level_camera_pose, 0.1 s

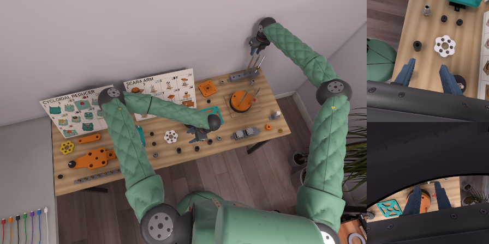R 439 1056 854, 0 100 0, 97 0 26, 28. L 37 1182 350, -54 83 -12, -22 0 98, 52. Base. Camera 1329, 0 94 35, 100 0 0
R610764464500600500597500526028 L509796338446583488478500598052 B500500500

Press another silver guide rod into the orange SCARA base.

R610765464500600500597500526028 L501802331444580478463500593052
